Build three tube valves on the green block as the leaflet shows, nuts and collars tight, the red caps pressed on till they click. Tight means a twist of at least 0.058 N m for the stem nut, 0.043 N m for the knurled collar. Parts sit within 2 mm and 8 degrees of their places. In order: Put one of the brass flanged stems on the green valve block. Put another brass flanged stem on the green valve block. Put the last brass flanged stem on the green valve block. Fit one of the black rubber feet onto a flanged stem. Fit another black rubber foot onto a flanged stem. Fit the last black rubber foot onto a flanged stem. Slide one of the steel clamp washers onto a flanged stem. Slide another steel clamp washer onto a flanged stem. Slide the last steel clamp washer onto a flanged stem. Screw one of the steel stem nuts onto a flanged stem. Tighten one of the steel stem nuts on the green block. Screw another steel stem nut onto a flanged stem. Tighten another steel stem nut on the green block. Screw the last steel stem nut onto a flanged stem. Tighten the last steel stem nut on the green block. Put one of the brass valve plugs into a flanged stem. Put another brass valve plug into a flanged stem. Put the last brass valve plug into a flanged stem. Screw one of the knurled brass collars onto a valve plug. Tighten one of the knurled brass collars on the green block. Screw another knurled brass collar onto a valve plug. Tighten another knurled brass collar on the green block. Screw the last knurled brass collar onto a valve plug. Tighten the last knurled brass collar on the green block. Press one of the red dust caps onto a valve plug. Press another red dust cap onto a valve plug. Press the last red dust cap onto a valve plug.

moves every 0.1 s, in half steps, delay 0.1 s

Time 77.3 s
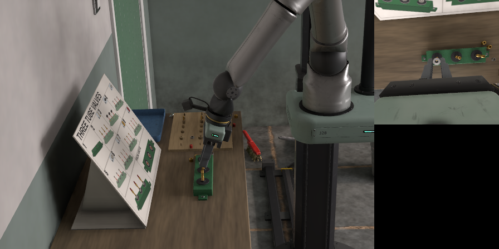C525 R495703624468595501504500600018e574581637

hold
hold
R503510501501500497500
R503518501500500496500
R500518500
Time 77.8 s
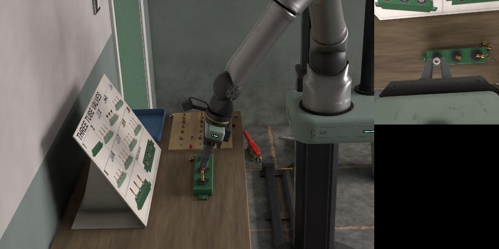C525 R496704624469595501504500600018e573581637

R500516500
R500512500
R498506501
R496502500
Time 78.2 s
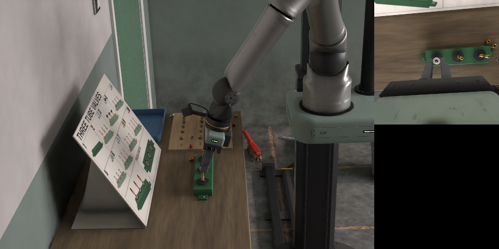C525 R496708624470596501504500600018e570583636

R493500500501500497500
R494500499500500488500e485506498
R496500500499500479500
R496502500499500475500
